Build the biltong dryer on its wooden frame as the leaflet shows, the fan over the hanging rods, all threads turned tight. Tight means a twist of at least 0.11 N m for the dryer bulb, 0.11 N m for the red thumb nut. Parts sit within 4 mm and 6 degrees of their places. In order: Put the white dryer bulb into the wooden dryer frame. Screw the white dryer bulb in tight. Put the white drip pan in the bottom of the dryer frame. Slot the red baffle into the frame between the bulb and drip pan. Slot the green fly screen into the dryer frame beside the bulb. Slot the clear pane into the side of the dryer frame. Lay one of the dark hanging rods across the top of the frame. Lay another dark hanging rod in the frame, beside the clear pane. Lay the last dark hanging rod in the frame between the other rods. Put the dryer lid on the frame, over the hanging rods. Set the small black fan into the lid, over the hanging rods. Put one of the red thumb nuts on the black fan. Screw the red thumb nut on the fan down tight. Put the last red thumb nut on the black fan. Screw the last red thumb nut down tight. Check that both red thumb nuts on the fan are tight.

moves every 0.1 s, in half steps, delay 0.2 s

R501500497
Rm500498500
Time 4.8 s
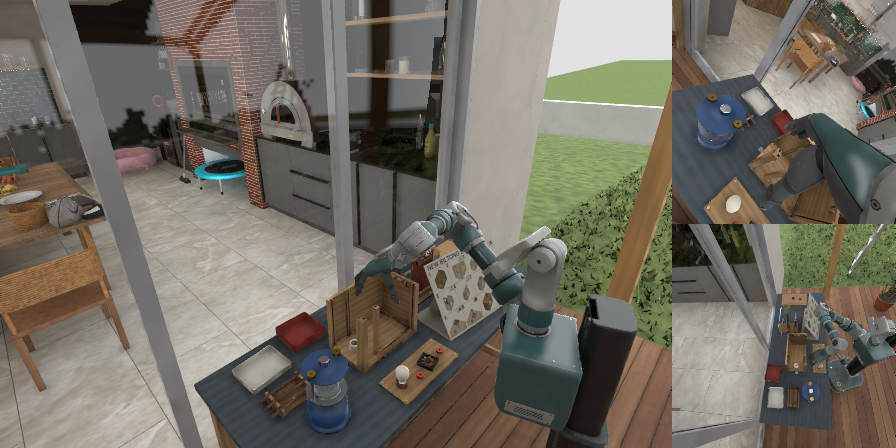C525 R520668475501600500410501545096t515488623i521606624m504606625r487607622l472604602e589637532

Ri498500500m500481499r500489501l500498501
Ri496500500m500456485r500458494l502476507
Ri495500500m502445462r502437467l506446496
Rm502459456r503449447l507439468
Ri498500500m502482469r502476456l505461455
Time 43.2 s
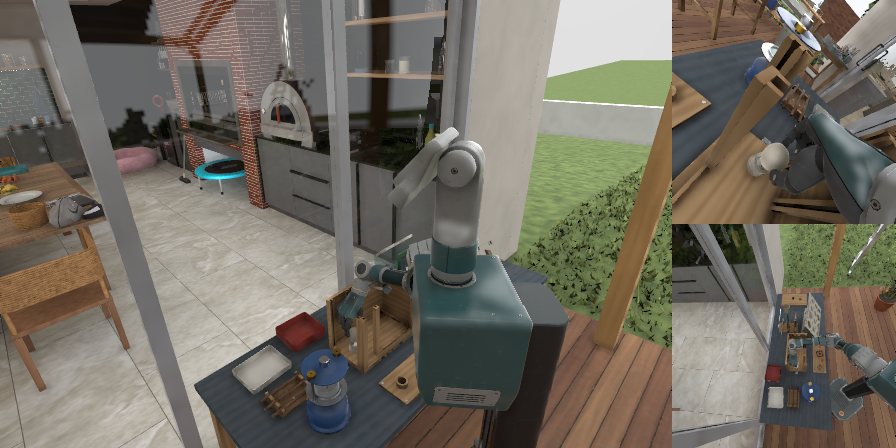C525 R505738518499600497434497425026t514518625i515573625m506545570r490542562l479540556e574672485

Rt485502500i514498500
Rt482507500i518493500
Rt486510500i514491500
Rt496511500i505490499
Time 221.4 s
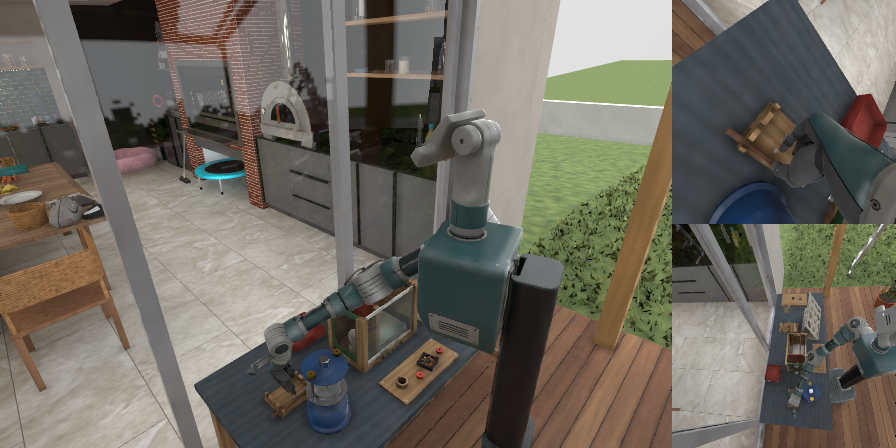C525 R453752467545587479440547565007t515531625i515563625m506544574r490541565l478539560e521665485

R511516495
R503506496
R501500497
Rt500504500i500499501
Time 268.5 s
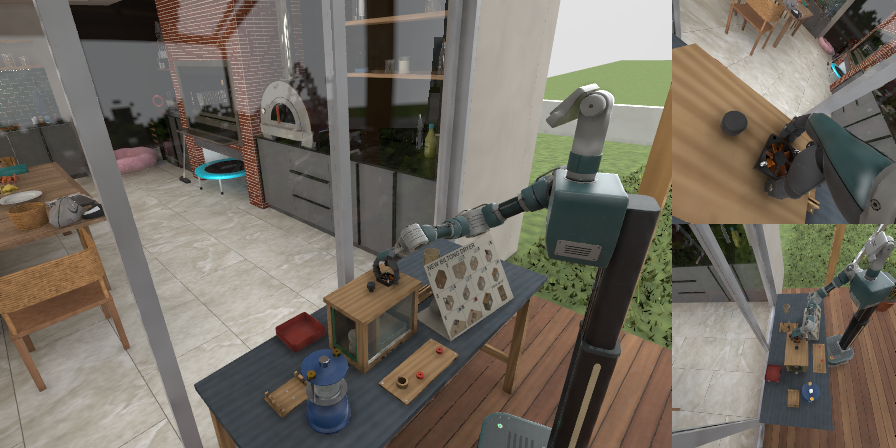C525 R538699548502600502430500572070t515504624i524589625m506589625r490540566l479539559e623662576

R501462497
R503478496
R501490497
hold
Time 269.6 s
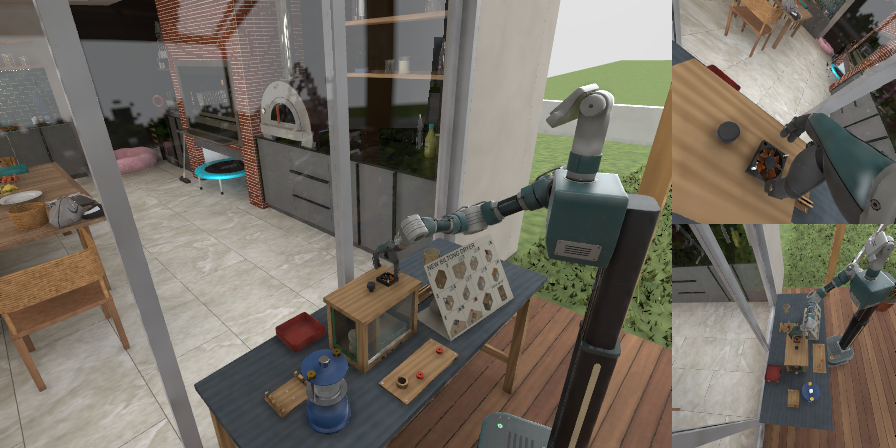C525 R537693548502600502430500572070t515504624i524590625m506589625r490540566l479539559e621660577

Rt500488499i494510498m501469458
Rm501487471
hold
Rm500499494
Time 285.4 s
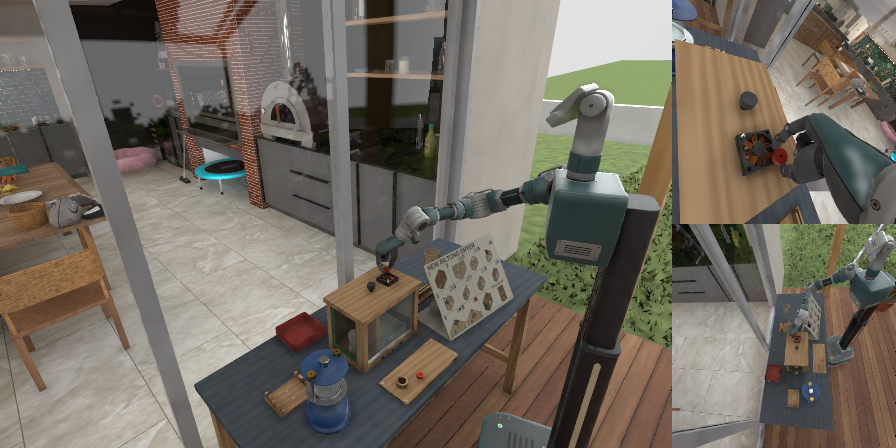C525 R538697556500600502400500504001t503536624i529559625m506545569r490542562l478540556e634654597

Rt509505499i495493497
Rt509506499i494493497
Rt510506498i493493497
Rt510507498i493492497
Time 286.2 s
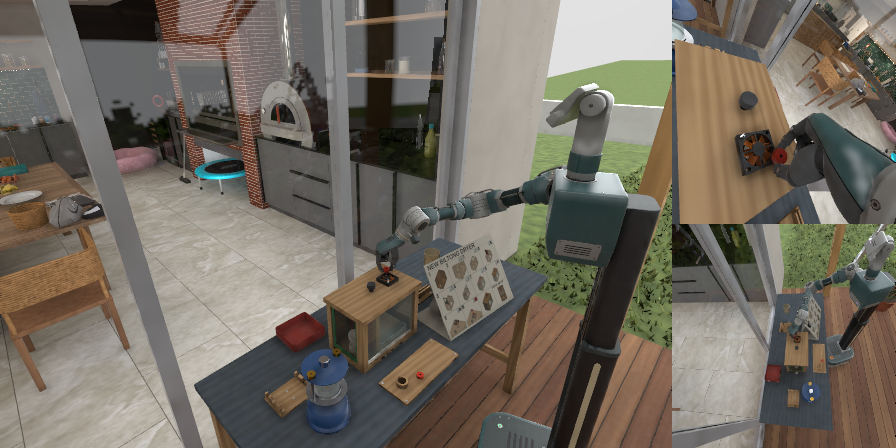C525 R538697556500600502400500504009t515530625i516563626m506545569r490542562l478540556e634654597

Rt502497500i499503500
Rt501495500i499504500
Rt499496499i501503499
Rt492499500i507501500
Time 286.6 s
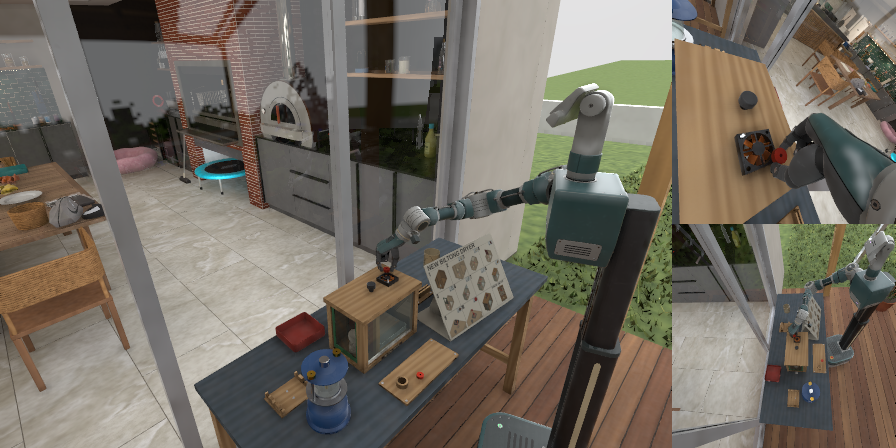C525 R538697556500600502400500504013t517527625i515566626m506545569r490542562l478540556e634654597

Rt486503500i513498500
Rt484507500i514494500
Rt491508500i509493500
Rt499509499i501492499
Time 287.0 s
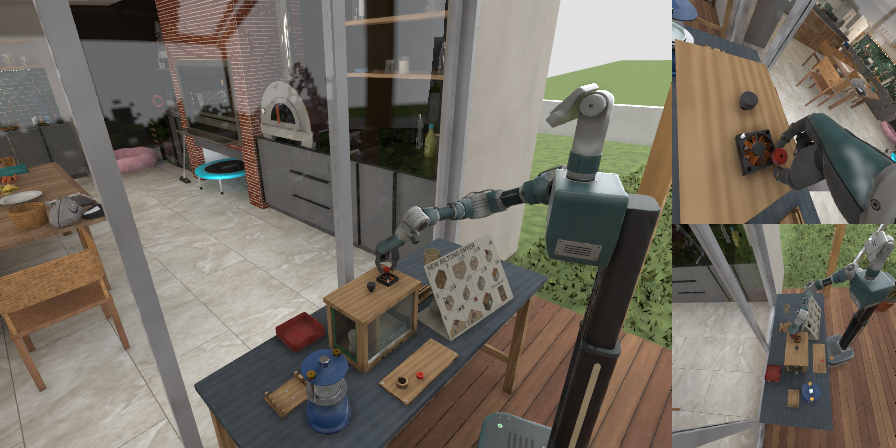C525 R538697556500600502400500504012t504528625i527565626m506545569r490542562l478540556e634654597

Rt506510499i495490498
Rt508510498i494489497
Rt508505500i495493498
hold
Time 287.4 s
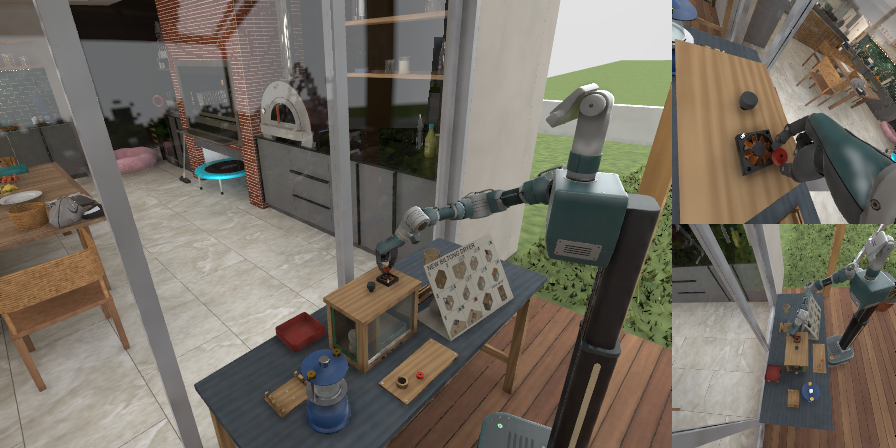C525 R538697555500600502400500504001t503536624i528558625m506545569r490542562l478540556e634654597

Rt509505499i495494497
Rt510505498i494494497
Rt511506498i494493497
Rt511507497i494493497
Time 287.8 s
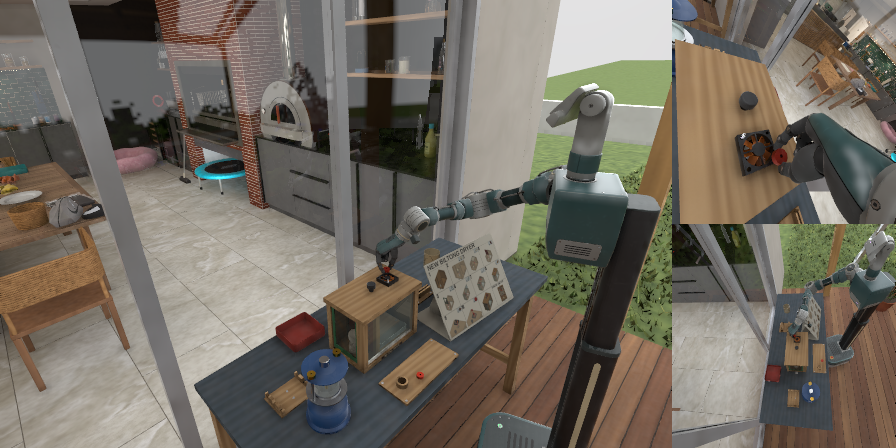C525 R538697556500600502400500504005t506533625i525561626m506545569r490542562l478540556e634654597

Rt510508497i494492497
Rt509510497i495491497
Rt507510497
Rt503499500i498502500
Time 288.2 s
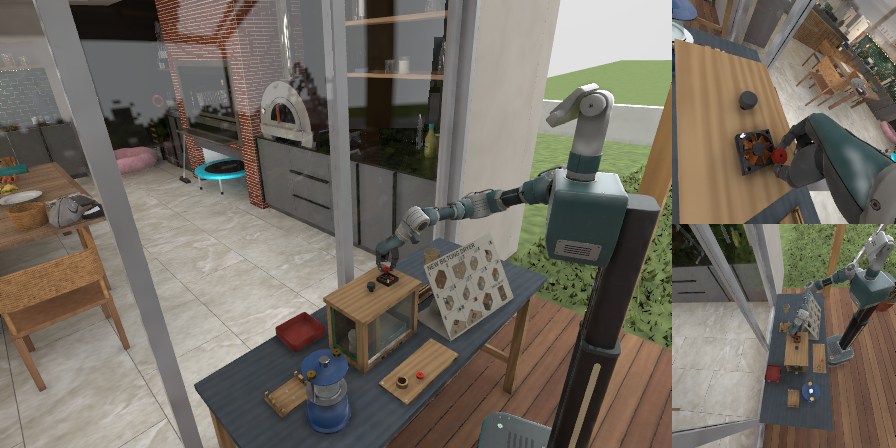C525 R538697556500600502400500504010t515530624i516563625m506545569r490542562l478540556e634654597

Rt502496500i499504500
Rt501496500i500504500
Rt495498500i504503500
Rt488501500i511499500
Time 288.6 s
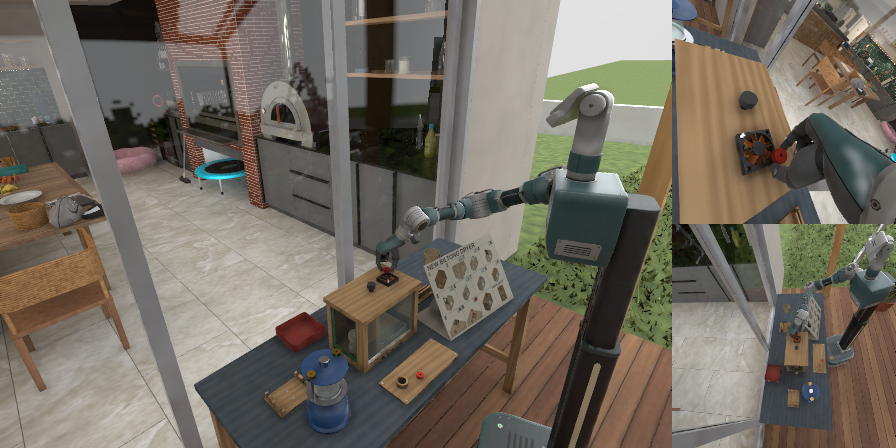C525 R538697556500600502400500504015t517526624i515567625m506545569r490542562l478540556e634654597

Rt484505500i514495500
Rt488508500i512493500
Rt496509499i504492499
Rt504510499i498491498
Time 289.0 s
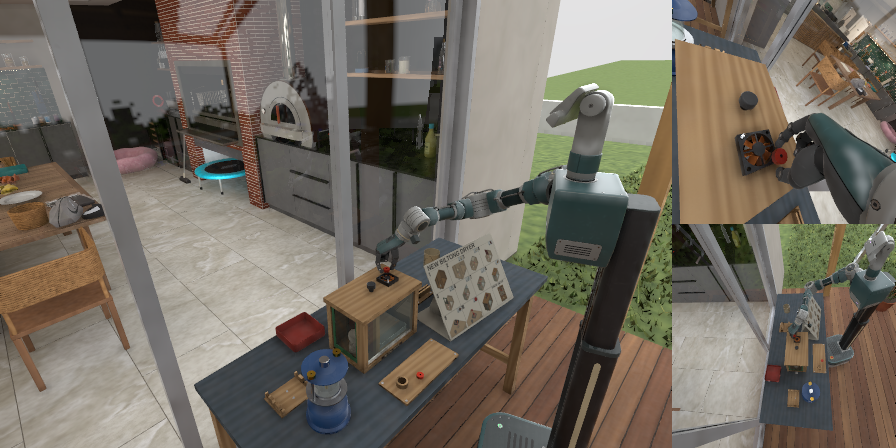C525 R538697556500600502400500504008t501531625i530562626m506545569r490542562l478540556e634654597

Rt508510499i494489498
Rt509506500i495492498
Ri495493498
Rt509506499i495493497
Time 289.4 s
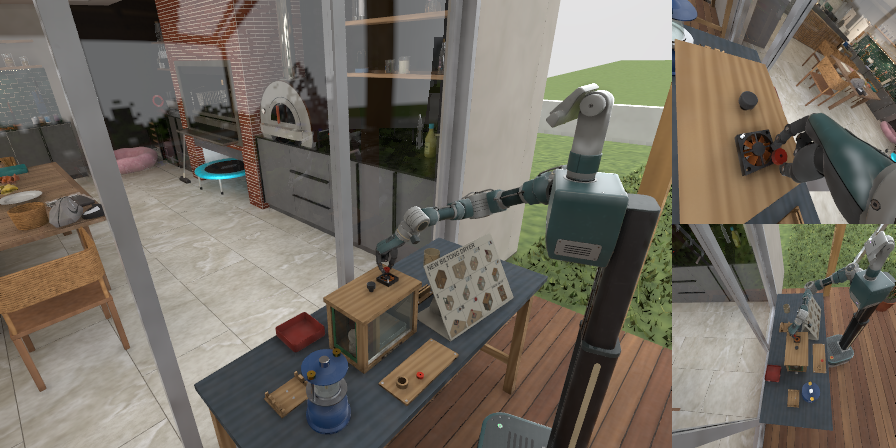C525 R538697556500600502400500504002t503535625i528559626m506545569r490542562l478540556e634654597

Rt509506498i494493497
Rt510506498i493493497
Rt511507498i493493497
Rt512508497i494492496
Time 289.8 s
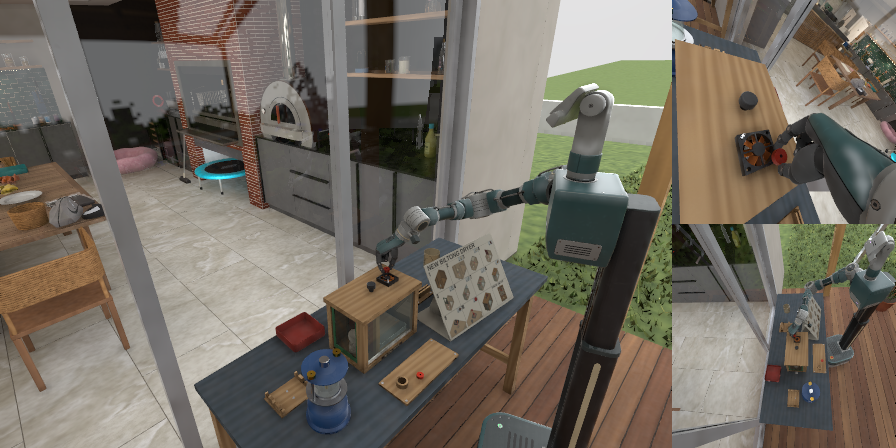C525 R538697556500600502400500504007t507532625i522562626m506545569r490542562l478540556e634654597

Rt510509497i495491497
Rt509510497
Rt504500500i498500500
Rt502497500i499503500
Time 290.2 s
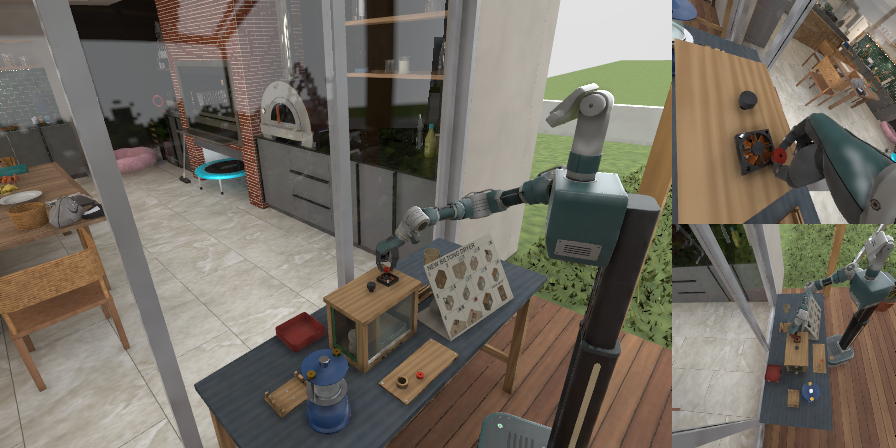C525 R538697556500600502400500504010t516530625i515564626m506545569r490542562l478540556e634654597

Rt501496500i500504500
Rt497497500i502503500
Rt491499500i509501500
Rt485504500i513496500
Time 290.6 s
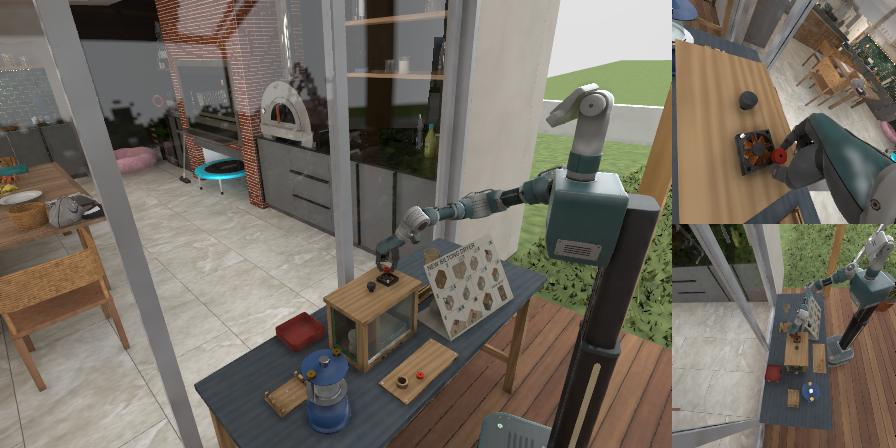C525 R538697555500600502400500504015t517526625i515567626m506545569r490542562l478540556e634654597

Rt485507500i513493500
Rt492508499i507493499
Rt501509499i500492498
Rt507510499i495490498
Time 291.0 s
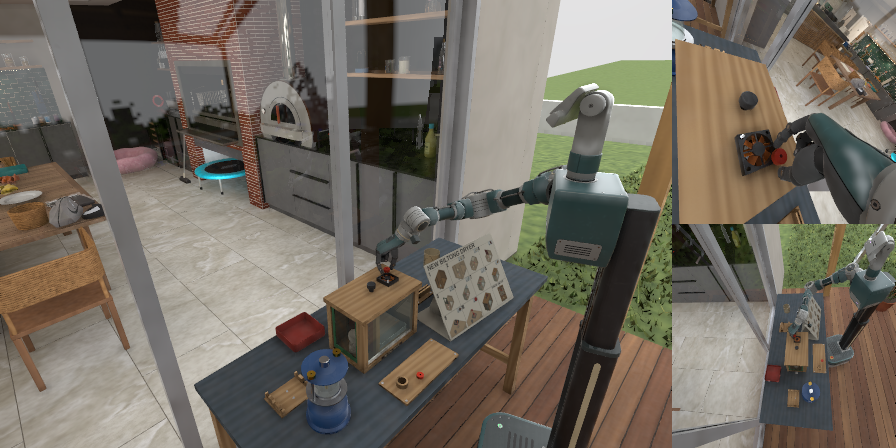C525 R538697556500600502400500504007t500531625i530562626m506545569r490542562l478540556e634654597

Rt508510499i494490498
Rt508505499i495493498
Rt508505499
Rt509505499i495493497
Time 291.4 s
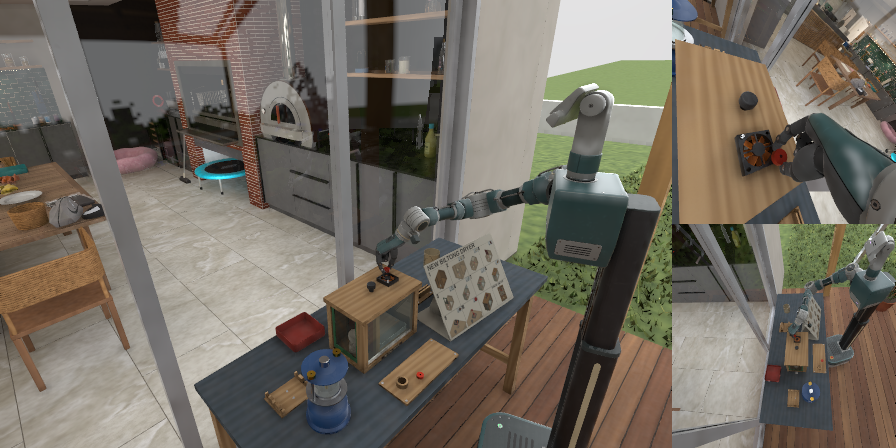C525 R538697555500600502400500504002t504535624i527559626m506545569r490542562l478540556e634654597

Rt510506498i494493497
Rt510506498i493493497
Rt511507497i494492497
Rt510509497i495491497
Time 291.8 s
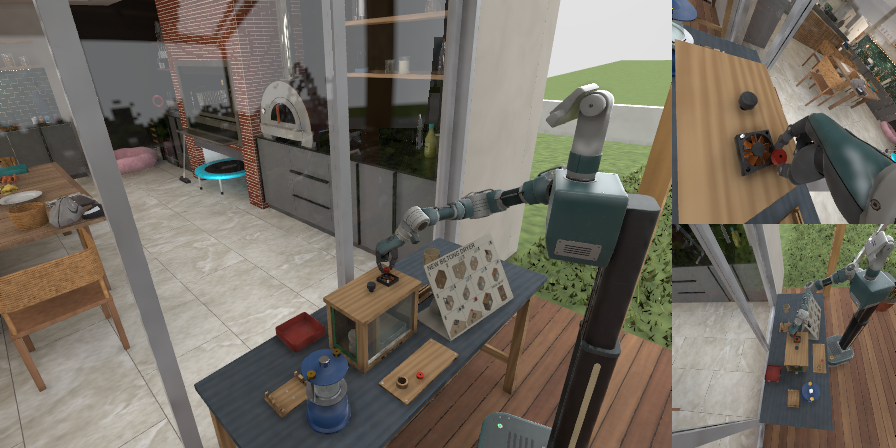C525 R538697556500600502400500504008t509531625i521562626m506545569r490542562l478540556e634654597

Rt509510497i497491497
hold
Rt503498500i498503500
Rt502496500i499505500
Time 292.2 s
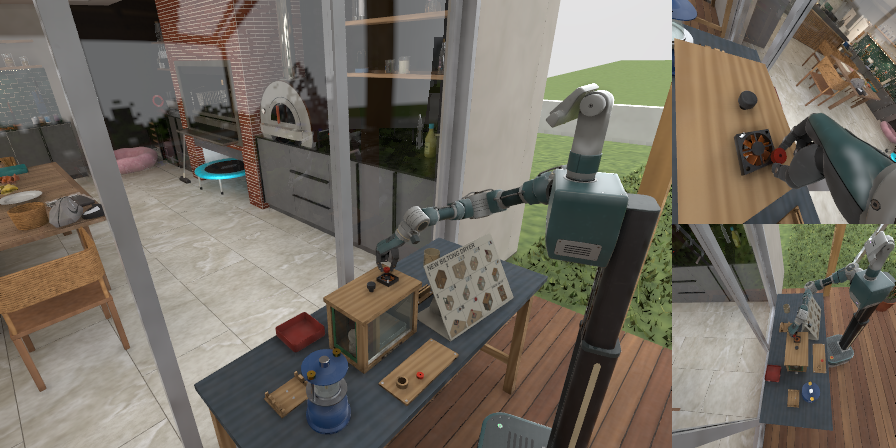C525 R538697556500600502400500504010t516530625i516563626m506545569r490542562l478540556e634654597

Rt500496500
Rt493498500i505502500
Rt487502500i512498500
Rt484506500i514495500
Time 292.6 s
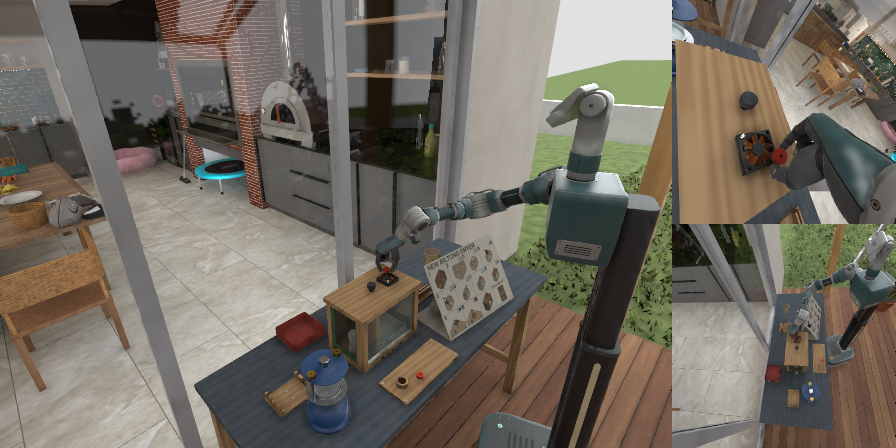C525 R538697555500600502400500504016t513526625i518567626m506545569r490542562l478540556e634654597

Rt489508500i510493500
Rt497509499i502492499
Rt505510499i497490498
Rt508510498i494490497
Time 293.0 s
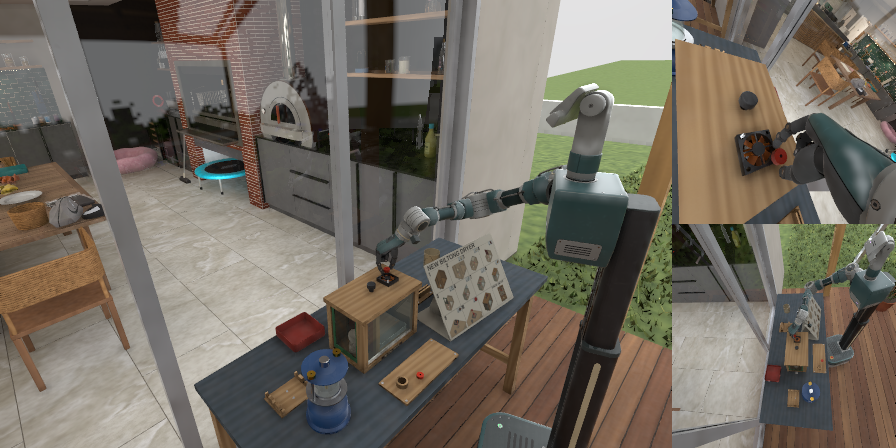C525 R538697556500600502400500504005t500533625i530560626m506545569r490542562l478540556e634654597

Rt508506500i495493498
Rt508505500
Rt509505499i495493497
Rt510505498i495493497
